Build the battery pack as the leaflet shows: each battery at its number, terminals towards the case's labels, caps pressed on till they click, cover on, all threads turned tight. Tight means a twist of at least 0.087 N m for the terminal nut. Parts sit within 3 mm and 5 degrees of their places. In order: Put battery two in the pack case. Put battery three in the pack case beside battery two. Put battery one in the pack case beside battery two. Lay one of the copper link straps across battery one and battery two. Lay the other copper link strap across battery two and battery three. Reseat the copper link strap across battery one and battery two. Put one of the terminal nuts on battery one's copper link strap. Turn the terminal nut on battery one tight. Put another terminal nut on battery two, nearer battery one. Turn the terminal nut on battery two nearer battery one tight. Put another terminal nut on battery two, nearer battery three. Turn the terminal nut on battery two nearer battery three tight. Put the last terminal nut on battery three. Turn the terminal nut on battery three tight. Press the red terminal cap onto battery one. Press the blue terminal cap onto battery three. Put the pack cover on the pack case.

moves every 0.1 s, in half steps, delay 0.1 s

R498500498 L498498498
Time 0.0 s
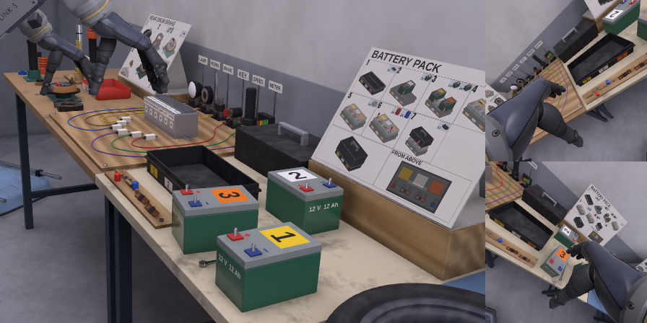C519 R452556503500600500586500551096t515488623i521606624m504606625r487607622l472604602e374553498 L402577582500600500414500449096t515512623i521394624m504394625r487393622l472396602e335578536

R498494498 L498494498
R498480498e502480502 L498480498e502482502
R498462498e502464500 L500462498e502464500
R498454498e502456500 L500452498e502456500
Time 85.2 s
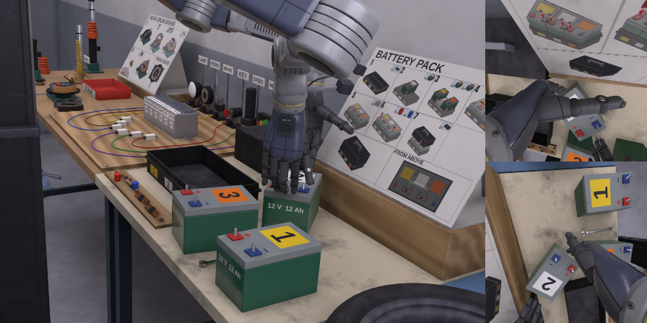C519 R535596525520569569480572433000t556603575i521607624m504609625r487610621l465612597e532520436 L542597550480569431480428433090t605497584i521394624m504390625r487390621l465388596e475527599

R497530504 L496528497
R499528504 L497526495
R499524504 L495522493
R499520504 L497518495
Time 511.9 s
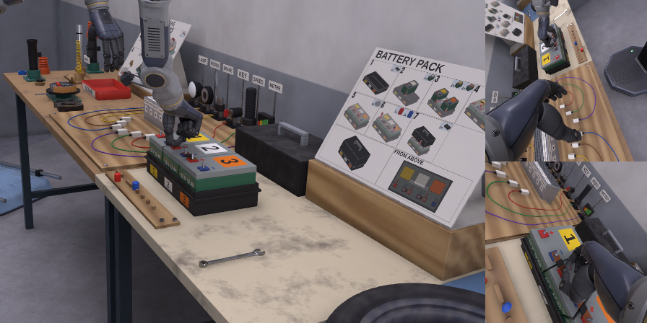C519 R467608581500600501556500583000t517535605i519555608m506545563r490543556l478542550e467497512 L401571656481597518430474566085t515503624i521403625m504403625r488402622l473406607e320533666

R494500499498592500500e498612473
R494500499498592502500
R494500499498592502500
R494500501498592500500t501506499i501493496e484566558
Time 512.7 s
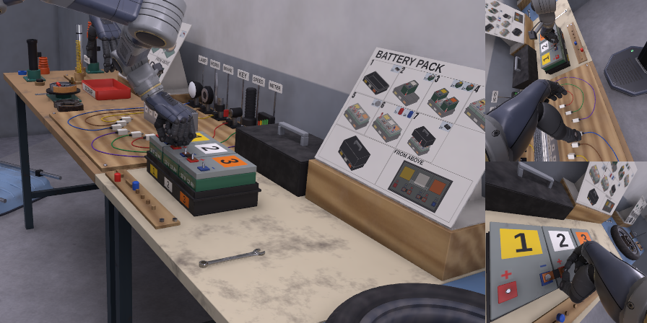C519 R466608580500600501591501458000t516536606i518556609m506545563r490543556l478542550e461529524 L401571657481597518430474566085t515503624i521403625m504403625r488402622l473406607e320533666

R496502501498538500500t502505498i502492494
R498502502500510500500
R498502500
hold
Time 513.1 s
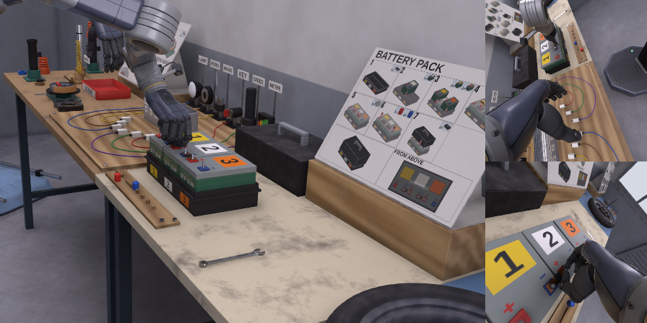C519 R465608580500600500577500436000t517536605i519556609m506545563r490543556l478542550e460531527 L401571657481597518430474566085t515503624i521403625m504403625r488402622l473406607e320533666

Rt501503499i501495497
Rt500501500i500499500
Rt500499500i500501500
Rt500497501i500503500
Rt500495501i499504500
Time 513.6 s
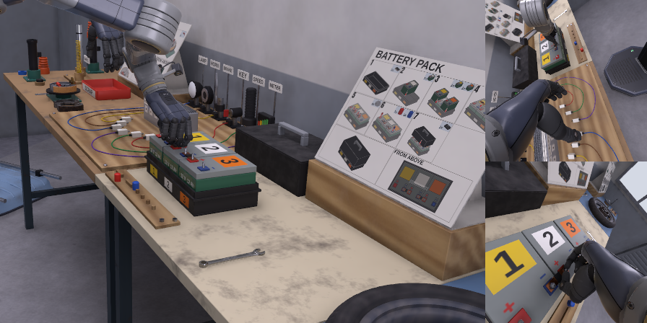C519 R465608580500600500577500436000t517536605i519557609m506545563r490543556l478542550e460531527 L401571657481597518430474566085t515503624i521403625m504403625r488402622l473406607e320533666

Rt500494500i499506499m500499502r500499502l500499501
Rt501496500i499506499m500499506r500498504l501498505
Rt501497501i499505499m500499508r500498507l500499504
R500496498500482500500i500501500m500499507l501498504e507486495
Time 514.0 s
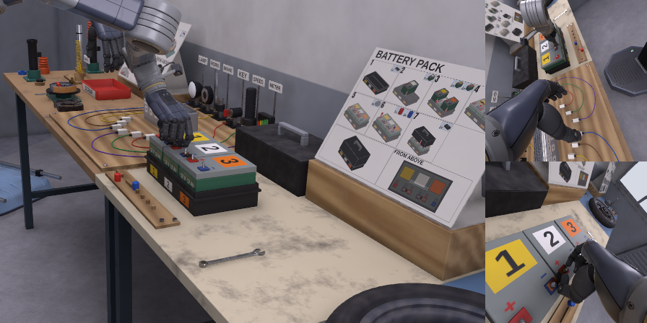C519 R465609581500600500577500437009t517530605i518564608m506543566r490541558l478540553e460531527 L401571657481597518430474566085t515503624i521403625m504403625r488402622l473406607e320533666

R502492498500442500500i500499500m500500506l500499504
R502490498500410500500t500500501r500500502l501499504e526450452
R501492496500400500500t500502500r500500502e527438444
R501494496500398500500r500500502e523438437
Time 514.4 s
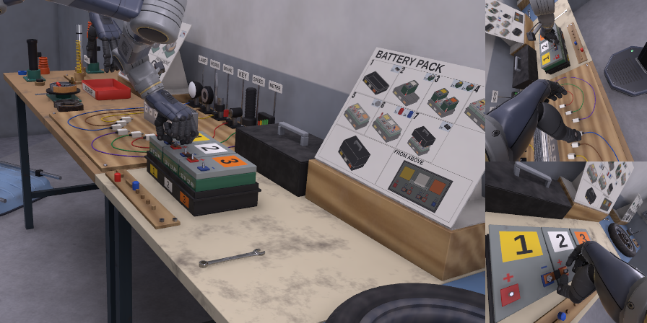C519 R466607581500600500598500480009t518529607i518564608m506543573r490541563l479539558e463525522 L401571657481597518430474566085t515503624i521403625m504403625r488402622l473406607e320533666

R500496498502398500500r500500502l500500501e515440434
R500498500502398500500
R502500500500398500500
R502498500502398500500
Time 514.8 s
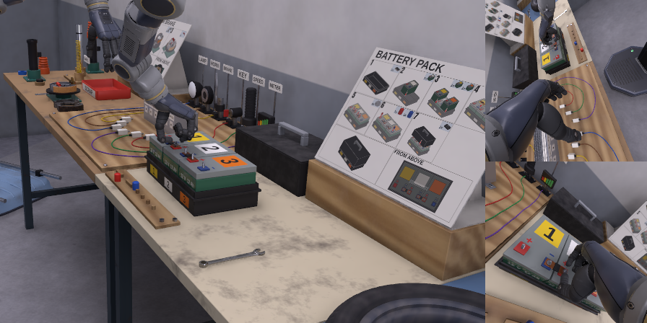C519 R466607581500600499583500555007t518531606i518563608m506543574r490541565l479539559e467511508 L401571657481597518430474566085t515503624i521403625m504403625r488402622l473406607e320533666

R502498500502398500500
R502498500502398500500
R501496504502398502500
R501496504502400502500e499466555
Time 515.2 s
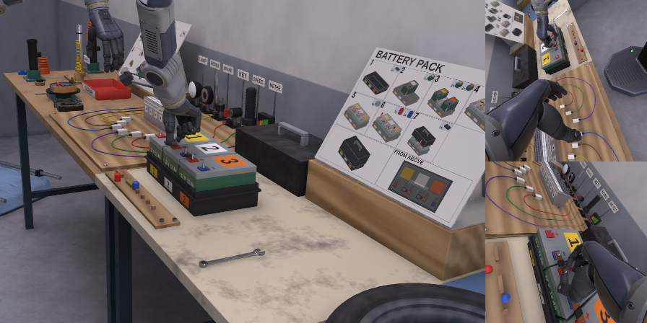C519 R466607581500600500520500598007t518531606i518563608m506543574r490541566l479539559e467498504 L401571656481597518430474566085t515503624i521403625m504403625r488402622l473406607e320533666

R499496506502398500500e501504543
R497498504500398500500e503536521
R498498502500398500500e504564515
R498500498500400500500e500580522 Le504502501
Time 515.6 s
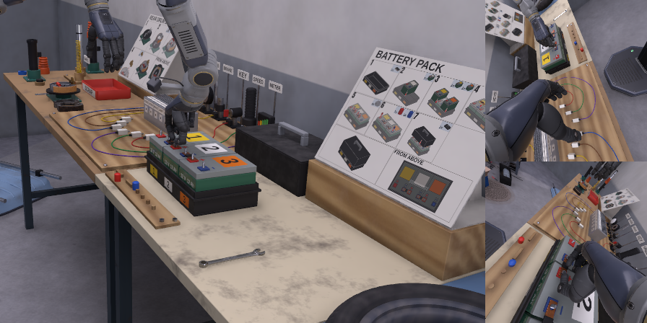C519 R466607582501600501437500578007t518531606i518563608m506543574r490541566l479539559e467501513 L401571657481597518430474566085t515503624i521403625m504403625r488402622l473406607e320533666

R498500500500400500500e495586540
R498500500498400500500
R496504497498398500500
R494504501500398500500
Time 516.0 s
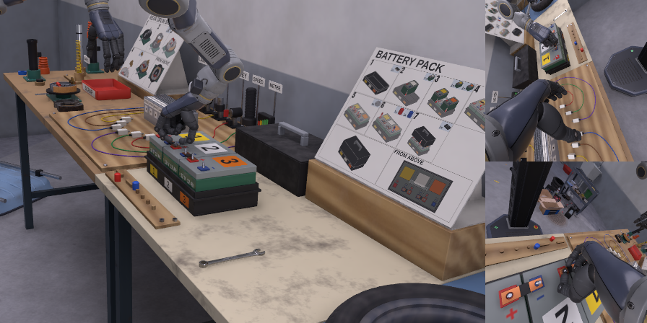C519 R466607581501600500402501522007t518531606i518563608m506543574r490541566l479539559e466512521 L401571656481597518430474566085t515503624i521403625m504403625r488402622l473406607e320533666

R493506503500398500500e466536594
R494506501498418500500
R494504499498458500500
R496500499500488500500
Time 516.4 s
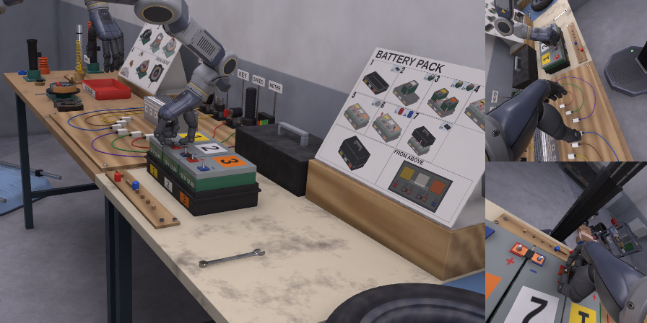C519 R465609582500600500409500458007t518531606i518563608m506543574r490541566l479539559e460517538 L401571657481597518430474566085t515503624i521403625m504403625r488402622l473406607e320533666

hold
hold
Rt500504500i501495500
hold
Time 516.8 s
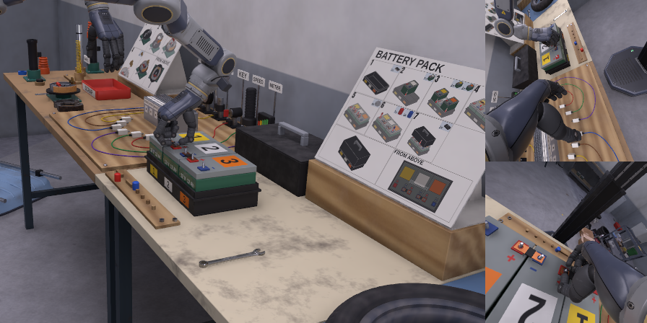C519 R465609582500600500410500456007t518531606i518563608m506543574r490541566l479539559e459517540 L401571657481597518430474566085t515503624i521403625m504403625r488402622l473406607e320533666

Ri500495500
Rt500502500i500495500
Rt500499500i500495500
Rt500497500i501495500
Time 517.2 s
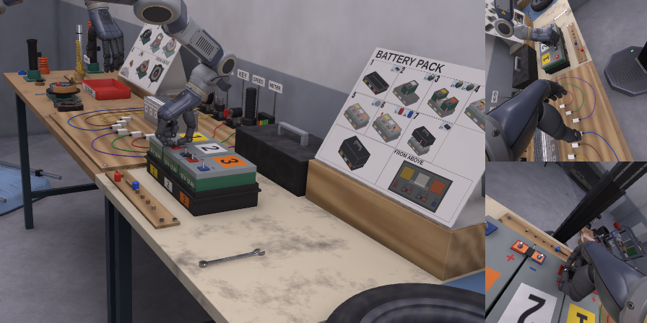C519 R465609582500600500410500456001t518535607i518557608m506543574r490541566l479539559e459517540 L401571657481597518430474566085t515503624i521403625m504403625r488402622l473406607e320533666

Rt500500499i500499499
Rt500503498i500497497m500500498r500500498l500501499
Rt501506497i501496496m500500497r500500497l501500497
Rm500500497l501501497
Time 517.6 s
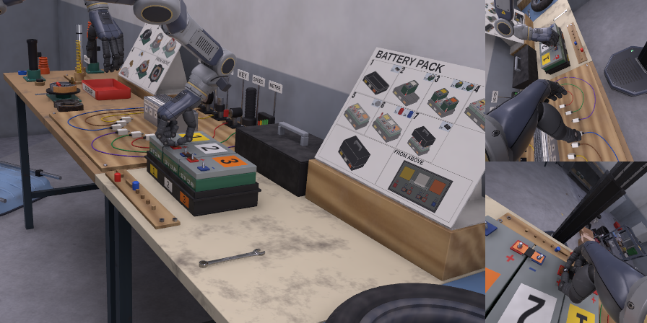C519 R465609582500600500410500456000t518534606i519556608m506543573r490541565l478539559e459517540 L401571657481597518430474566085t515503624i521403625m504403625r488402622l473406607e320533666

R500498498500518500500t500505498i501494497m500500497r500500497
R500498498500554500500m500500497r500500497l501500498
R503500496500582500500m500500497l500500498
R503500496502592500500m500500497r500500497l500500498
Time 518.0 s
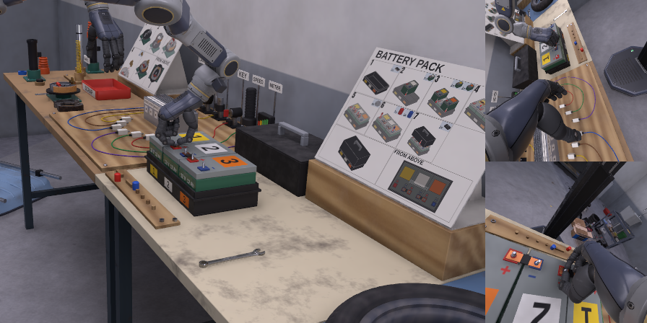C519 R465609582500600500402500482000t517535605i519556608m506543569r490541561l479539556e461517536 L401571657481597518430474566085t515503624i521403625m504403625r488402622l473406607e320533666

R503500496502594500500m500500497l500500498
R501500496500594500500
R501500496500594500500m500500497r500501497l500501498
R500500498502594500500
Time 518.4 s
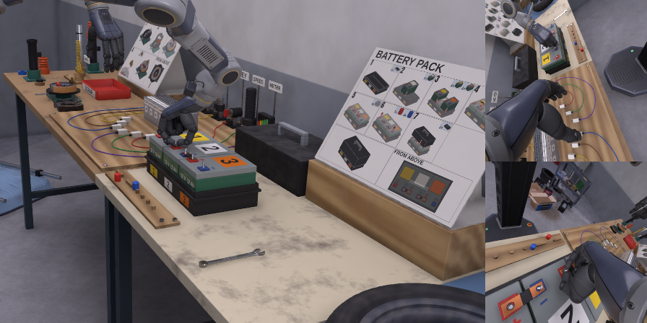C519 R466609582500600499414501551000t516535605i519556608m506543566r490541559l479540553e466516516 L401571657481597518430474566085t515503624i521403625m504403625r488402622l473406607e320533666

R500500498502594500500
R500500498500594500500t502505498m500501499r499501499l500501499
R500500498500594500500t503506498i502493496
R498500500500594498500
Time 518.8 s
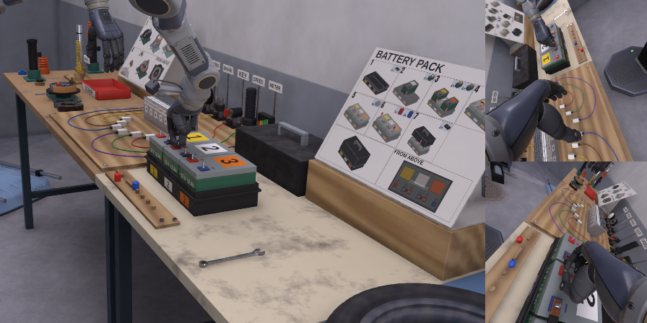C519 R466608581499600500476500597000t516536605i519555608m506544563r490542556l478541551e466507499 L401571656481597518430474566085t515503624i521403625m504403625r488402622l473406607e320533666

R498500500500584498500
R496500499500562500500e500442571
R496500501500546500500e498474546
R496500499498540498500e499492530
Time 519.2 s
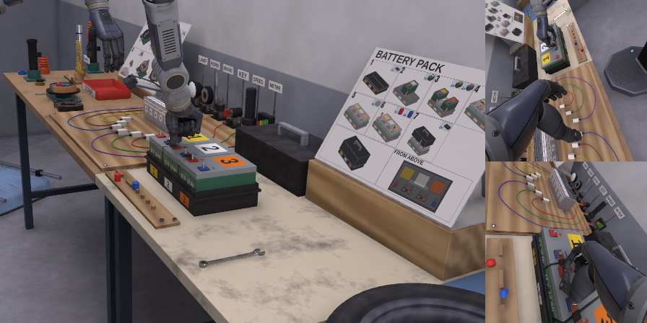C519 R467608581499600501527499596000t517536605i520555609m506544563r490542556l478541551e467494510 L401572657481597518430474566085t515503624i521403625m504403625r488402622l473406607e320533666

R496500499498540498500e500498524
R496500501498554500500e502516512
R496500501500576500500e504556488
R496500501500588500500e501600468
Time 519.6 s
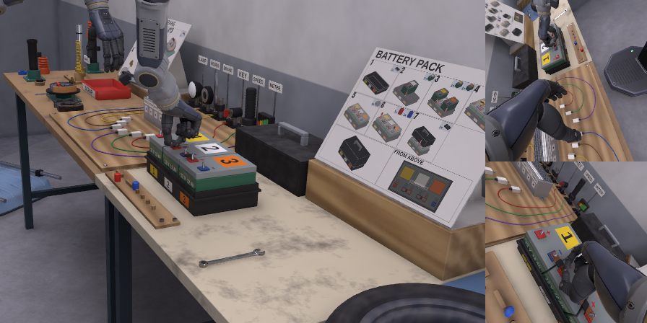C519 R467608581500600501559500581000t517535605i520555609m506544563r490542556l478541551e467495512 L401571657481597518430474566085t515503624i521403625m504403625r488402622l473406607e320533666

R496500499498592500500e493620479
R496500499498594500500
R496502501500594500500e486576550
R496502501500594500500t502505499i500492495r500501499
